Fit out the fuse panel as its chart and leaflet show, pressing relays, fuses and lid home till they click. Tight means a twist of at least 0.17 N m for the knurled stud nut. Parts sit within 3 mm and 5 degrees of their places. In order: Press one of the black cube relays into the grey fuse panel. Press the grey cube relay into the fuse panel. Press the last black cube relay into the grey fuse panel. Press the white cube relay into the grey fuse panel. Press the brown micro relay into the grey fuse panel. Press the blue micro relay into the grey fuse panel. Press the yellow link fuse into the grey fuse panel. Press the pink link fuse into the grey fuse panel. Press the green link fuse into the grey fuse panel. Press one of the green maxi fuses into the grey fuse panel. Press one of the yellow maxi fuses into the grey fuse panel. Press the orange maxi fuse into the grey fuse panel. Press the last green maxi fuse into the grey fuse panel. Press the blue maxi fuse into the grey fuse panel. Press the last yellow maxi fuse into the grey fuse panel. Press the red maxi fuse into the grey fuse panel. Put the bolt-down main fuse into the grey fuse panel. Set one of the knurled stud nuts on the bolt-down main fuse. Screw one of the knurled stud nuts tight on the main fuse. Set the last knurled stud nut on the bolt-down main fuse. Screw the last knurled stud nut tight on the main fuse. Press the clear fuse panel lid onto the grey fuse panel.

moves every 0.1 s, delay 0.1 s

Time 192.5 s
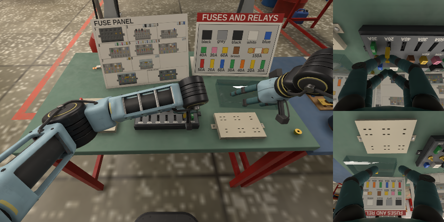C552 R570594337499587550400500498041t518471631i519529631m481566631r481434631e622557253 L514616346502587550400502499002t518507630i519489631m481494630r481504630e440578300 E500552

L497506498
L497507499
L499508499
L499509499
hold
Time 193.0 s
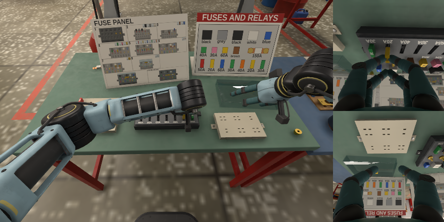C552 R570594337499587550400500498041t518471631i519529631m481566631r481434631e622557253 L514618345502586551400503498002t518507630i519489631m481494630r481504630e439579299 E500552

hold
hold
hold
L499500499501500500500
L498495499
hold
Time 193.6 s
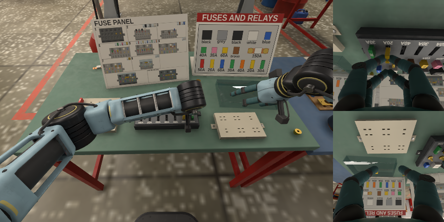C552 R571595337499587550400500498041t518471631i519529631m481566631r481434631e622557254 L514618345502586551400503498002t518507630i519489630m481494630r481504630e439579300 E500552

L499495499
hold
hold
hold
Li501541467
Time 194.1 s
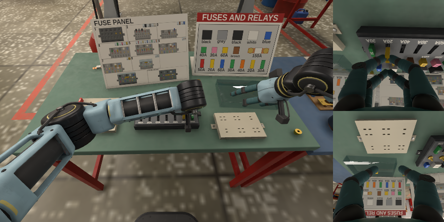C552 R571594337499587550400500498041t518471631i519529631m481566631r481434631e622557253 L514617345502586551400503498002t518507630i519489630m481494630r481504630e439579299 E500552

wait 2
L499500499501500500500
L499501499
L499502499
L499502499501499500500
L499504499
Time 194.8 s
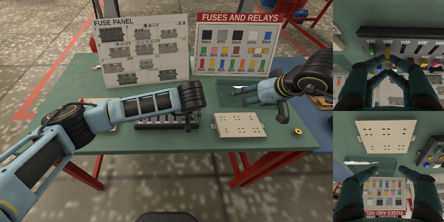C552 R570594337499587550400500498041t518471631i519529631m481566631r481434631e622557253 L514618345502585552400503498002t518507630i519489630m481494630r481504630e439579299 E500552

L499506499
L499506499
hold
hold
hold
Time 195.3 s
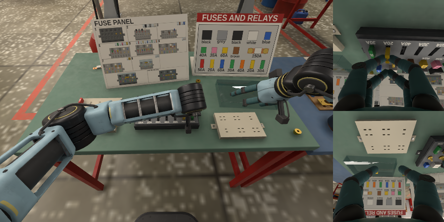C552 R571594337499587550400500498041t518471631i519529631m481566631r481434631e622557254 L514618346502585553400504497002t518507630i519489630m481494630r481504630e439580300 E500552

L498499500499500500500
L498495500498500499500
L498494500
hold
Lt500476486i501541466
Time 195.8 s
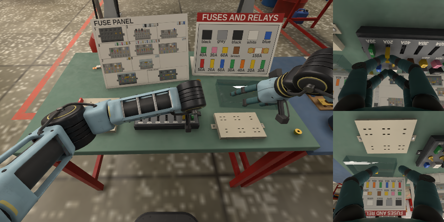C552 R570594337499587550400500498041t518471631i519529631m481566631r481434631e622557253 L514617345502586551400504497002t518507630i519489630m481494630r481504630e438579299 E500552

hold
hold
hold
L500501499501500502500
L500502499
L500502499501500502500
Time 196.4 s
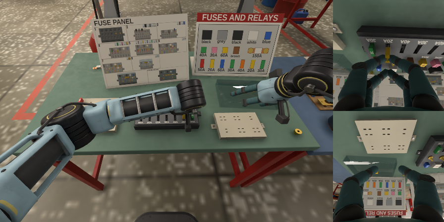C552 R571594337499587550400500498041t518471631i519529631m481566631r481434631e622557253 L514617345502586551400503497002t518507630i519489630m481494630r481504630e439579299 E500552

hold
L499504499
L499506499
L499506499
hold
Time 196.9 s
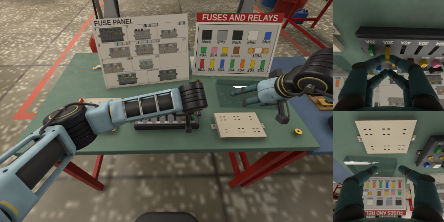C552 R570594337499587550400500498041t518471631i519529631m481566631r481434631e622557253 L514618345500585552400502497002t518507630i519489630m481494630r481504630e440579299 E500552

hold
hold
L499500499500499500500
L498495498501499499500
hold
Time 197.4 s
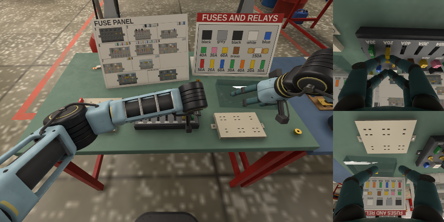C552 R571594337499587550400500498041t518471631i519529631m481566631r481434631e622557254 L514618345500586552400503496002t518507630i519489630m481494630r481504630e440579299 E500552

L499495498
hold
hold
L499499499
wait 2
L499500500500499501500
L499501500500498502500
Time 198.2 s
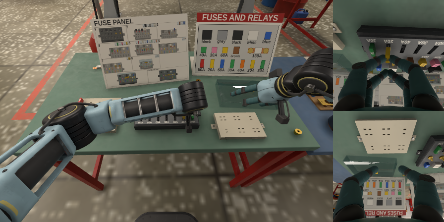C552 R570594337499587550400500498041t518471631i519529631m481566631r481434631e622557253 L514617345501585553400503496002t518507630i519489630m481494630r481504630e439579299 E500552

hold
L499502499
L499504499
L499507499
L499506499
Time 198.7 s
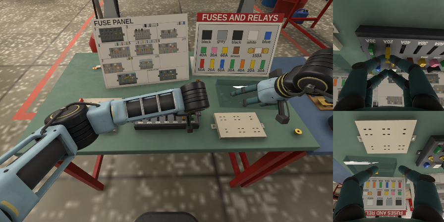C552 R570594337499587550400500498041t518471631i519529631m481566631r481434631e622557253 L514618345498585553400501495002t518507630i519489630m481494630r481504630e440579299 E500552

hold
L499505499499500500500
hold
hold
hold
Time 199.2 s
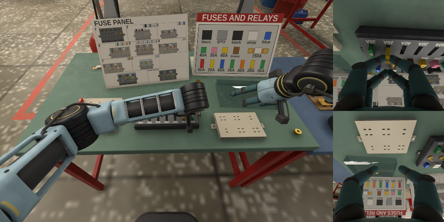C552 R571594337499587550400500498041t518471631i519529631m481566631r481434631e622557254 L514618346499585552400502494002t518507630i519489630m481494630r481504630e441579299 E500552

L499499498501500500500
L499495498
hold
L499495499
hold
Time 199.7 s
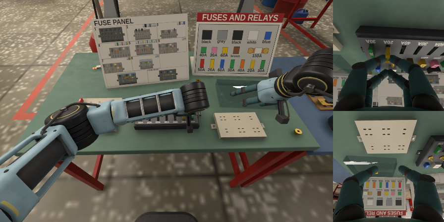C552 R570594337499587550400500498041t518471631i519529631m481566631r481434631e622557253 L514617345498585552400502494002t518507630i519489630m481494630r481504630e440579299 E500552

hold
hold
hold
L500501499
L500501499499500500500
L500502498
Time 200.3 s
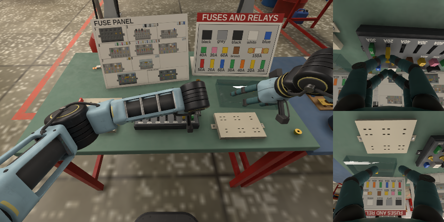C552 R570594337499587550400500498041t518471631i519529631m481566631r481434631e622557253 L514617345498585553400502494002t518507630i519489630m481494630r481504630e441579299 E500552

hold
L499504499
L499506499
L499506499
hold
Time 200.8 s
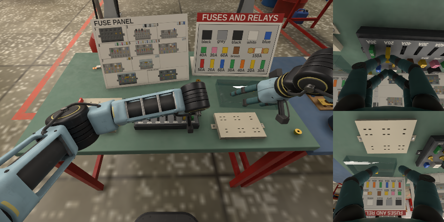C552 R570594337499587550400500498041t518471631i519529631m481566631r481434631e622557253 L514619345498585552400502494002t518507630i519489630m481494630r481504630e441579299 E500552

hold
hold
L499505500
L498508499
L498511499
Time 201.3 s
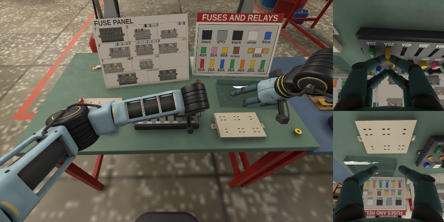C552 R571594337499587550400500498041t518471631i519529631m481566631r481434631e622557254 L514619345499585552400502495002t518507630i519489630m481494630r481504630e441580299 E500552

L498511499
L499512500
L499512500
hold
Lt501473482i500538471
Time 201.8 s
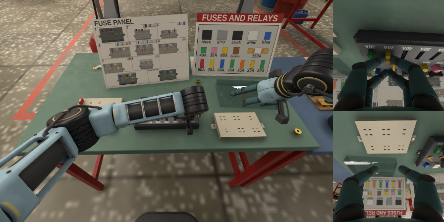C552 R571594337499587550400500498041t518471631i519529631m481566631r481434631e622557254 L514622346499585552400502494002t518507630i519489630m481494630r481504630e441581299 E500552

L499504499
L499500499
L499497499
L499496499
L499495499
hold
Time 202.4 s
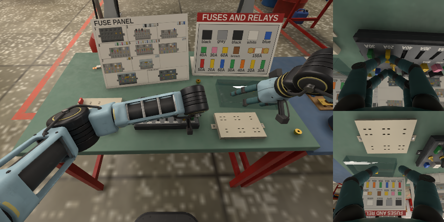C552 R571594337499587550400500498041t518471631i519529631m481566631r481434631e622557253 L514621345498586552400501495002t518507630i519489630m481494630r481504630e441580298 E500552

hold
hold
Lt500486492i500522488m500521487r500479487
Lt499500500i500500499m500499500r500499500
Lt500502500i500498500m500498500r500502500
Lt500504500i500496500m500496500r500504500
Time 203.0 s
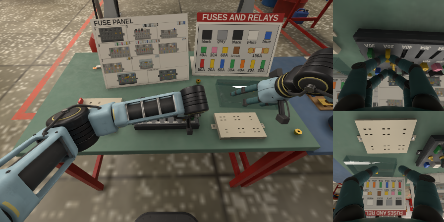C552 R570594337499587550400500498041t518471631i519529631m481566631r481434631e622557253 L514620345498585552400502495006t518509631i519487630m481492630r481505631e441580299 E500552

Lt500507500i500493500m500493500r500510500
Lt500508500i500492500m500492500r500510500
L499501499t500505501i500497501r500509501
Li500501501m500496501
hold
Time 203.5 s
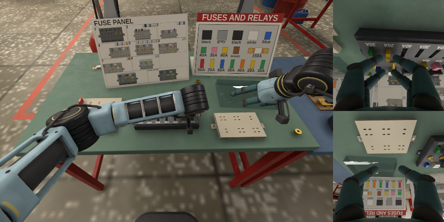C552 R570594337499587550400500498041t518471631i519529631m481566631r481434631e622557253 L514620345498585552400502494020t518517631i519481631m481484631r481516631e441580299 E500552

Li500502500
L498493499
L496483499
L485477498
L467479497
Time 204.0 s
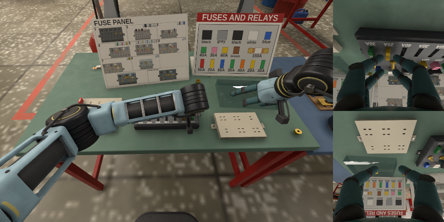C552 R570594337499587550400500498041t518471631i519529631m481566631r481434631e622557253 L514618345498585552400502494019t518517631i519482631m481483631r481517631e440579299 E500552

L449485496
L436492495500501501500
L430497494499501501500
L428499494
L428500494
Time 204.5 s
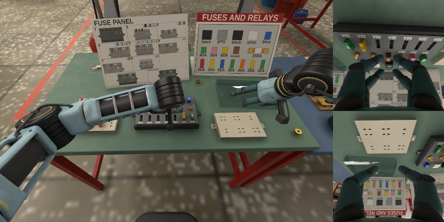C552 R571594337499587550400500498041t518471631i519529631m481566631r481434631e622557253 L493613344499585552400502496018t518517631i519482631m481483631r481517631e418579296 E500552

L428500494499500501500
L427500494
L427500494499501502500e441486463
L427500494e443482459
L427500494499501501500
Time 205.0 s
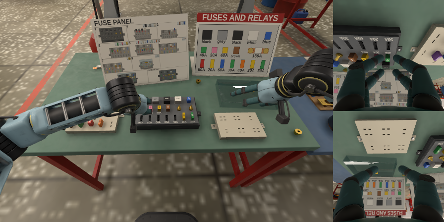C552 R571594337499587550400500498041t518471631i519529631m481566631r481434631e623557253 L465613342499586551400501497019t518517631i519482631m481483631r481517631e394576283 E500552

L428499494499501501500
L428499494
L434505494
L444516495
L460525496499500501500
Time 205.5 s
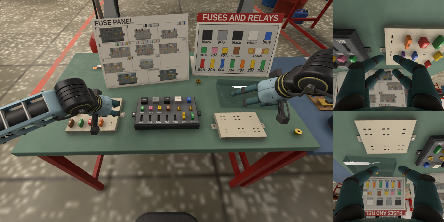C552 R571594337499587550400500498041t518471631i519529631m481566631r481434631e623557253 L438614340499586551400500498018t518517631i519482631m481483631r481517631e377568263 E500552

L477529498
L490524498
L497515499
hold
hold
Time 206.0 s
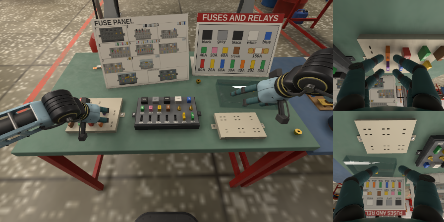C552 R571594337499587550400500498041t518471631i519529631m481566631r481434631e623557253 L430623339498587550400499498018t518517631i519482631m481483631r481517631e375568259 E500552

hold
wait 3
L501499499
hold
hold
hold
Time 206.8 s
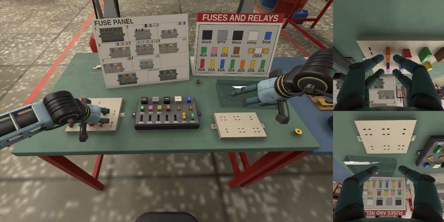C552 R571594337499587550400500498041t518471631i519529631m481566631r481434631e623557254 L430623339498587550400499498018t518517631i519482631m481483631r481517631e375568260 E500552

hold
Lt500495500i500505500m500506500r500495500
hold
Lt500494500i500505500m500506500r500494500
Lt500494500i500505500m500506500r500494500
Lt500494500i500505500m500506500r500494500
Lt500499500i500501500m500506500r500494500
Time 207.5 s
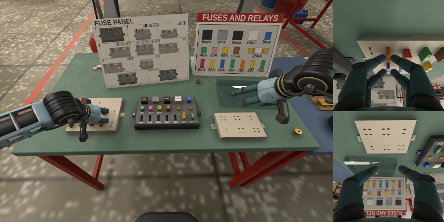C552 R571594337499587550400500498041t518471631i519529631m481566631r481434631e623557254 L430623339498587550400499498007t518510632i519488632m481490631r481510631e375568260 E500552

Lt500498499i500502499m500503499
Lt500487494i500519491m500516492r500484492
Lt500477487i500534479m500530479r500471479
Lt500471481i500542468m500538468r500463468
L500494499
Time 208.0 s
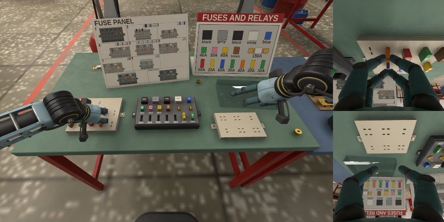C552 R571594337499587550400500498041t518471631i519529631m481566631r481434631e623557253 L430623339498587550400499498003t518508631i519489631m481495630r481505630e375568260 E500552

L500483499
L503470500
L509459500i500542468
L523461501e507498519
L540472502e516505533
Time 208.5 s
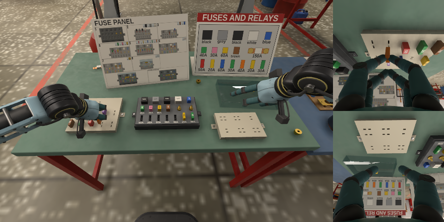C552 R571594337499587550400500498041t518471631i519529631m481566631r481434631e623557254 L432614340498587550400499498002t518507630i519489631m481495630r481504630e376566262 E500552

L555486503500500499500e527515544
L564495504e535520549
L567498504
L568499504
L568499503500501499500
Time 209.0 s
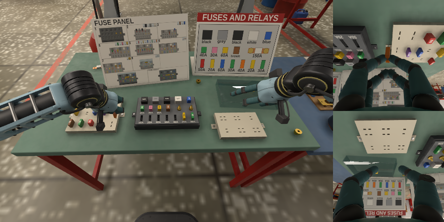C552 R571594337499587550400500498041t518471631i519529631m481566631r481434631e623557253 L456609341499587549400500498002t518507630i519489631m481495630r481504630e389573280 E500552

L568499503
L568499503
L568499503
L568499503501500498500e559502528
L567499504
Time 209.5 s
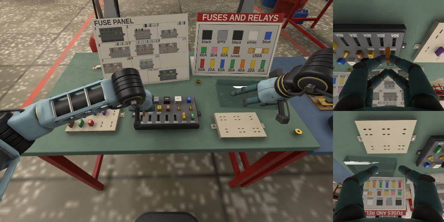C552 R571594337499587550400500498041t518471631i519529631m481566631r481434631e622557253 L480609343499587549400500498002t518507630i519489631m481495630r481504630e412577295 E500552

L564502503
L558506503t500474483i500542467
L545512502
L527518501
L512518500
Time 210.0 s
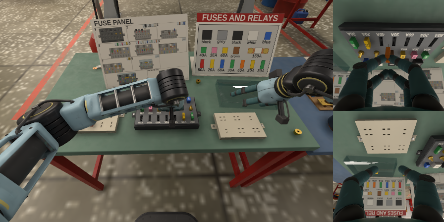C552 R571595337499587550400500498041t518471631i519529631m481566631r481434631e622557253 L504612345500587549400501498002t518507630i519489631m481495630r481504630e431577300 E500552

L503513499
hold
hold
L499500499
hold
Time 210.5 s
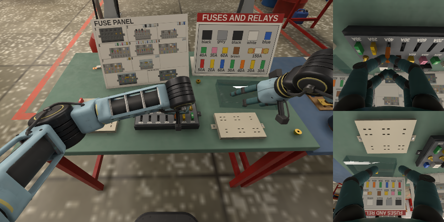C552 R571595337499587550400500498041t518471631i519529631m481566631r481434631e622557253 L506616345501587550400502498002t518507630i519489631m481495630r481504630e432579299 E500552

hold
hold
L498499499
hold
L498499499
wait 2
L499501499500501499500
L498503499501501498500t500474484i500542466
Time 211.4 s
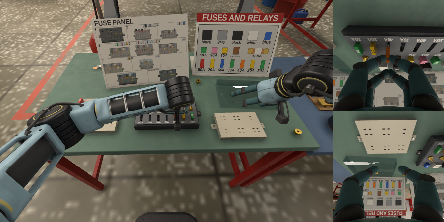C552 R571595337499587550400500498041t518471631i519529631m481566631r481434631e622557253 L505616345501587550400502498002t518507630i519489631m481495630r481504630e431579299 E500552

L498505499
L498506499
L499508499
L499509499
L499507499
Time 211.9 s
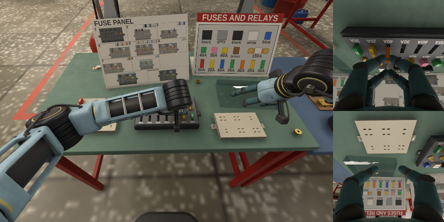C552 R571595337499587550400500498041t518471631i519529631m481566631r481434631e622557253 L505618345503586550400504499002t518507630i519489631m481495630r481504630e430580298 E500552

hold
hold
hold
L498505499
L499509499
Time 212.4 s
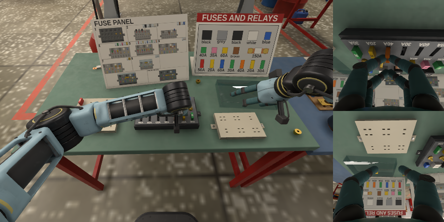C552 R571595337499587550400500498041t518471631i519529631m481566631r481434631e622557254 L505619345503586550400504499002t518507630i519489631m481495630r481504630e430581298 E500552

L499511499
L499512499
L498512500
L498512500
L498510500
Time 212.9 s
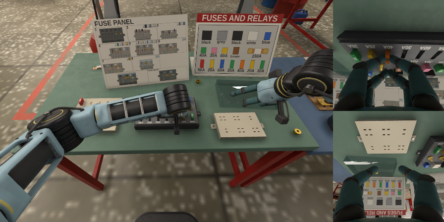C552 R571595337499587550400500498041t518471631i519529631m481566631r481434631e622557254 L506621345503586551400504499002t518507630i519489631m481495630r481504630e430582298 E500552

Lt501473482i500541469
L498505500
L499501500
L499498500
L499497499
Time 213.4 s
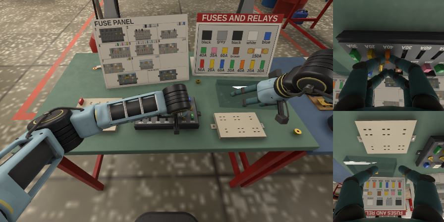C552 R571595337499587550400500498041t518471631i519529631m481566631r481434631e622557254 L505621345503587550400504499002t518507630i519489631m481495630r481504630e430582298 E500552

L499497499
L499497499
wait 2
Lt500485492i500524487m500521487r500479487
Lt499500500i500500499m500500501r500501500
Lt500502500i500498500m500498500r500502500
Lt500504500i500496500m500496500r500504500
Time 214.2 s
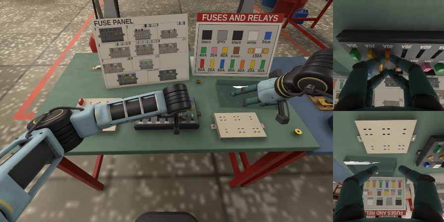C552 R571595337499587550400500498041t518471631i519529631m481566631r481434631e622557253 L505621345503586550400504499005t518508631i519487632m481494631r481506631e430581298 E500552

Lt500508500i500493500m500490500r500509500
Lt500509500i500493499r500509500
Lt500506500i500498499m500492500
Li500501500
Li500502500m500498500r500502500
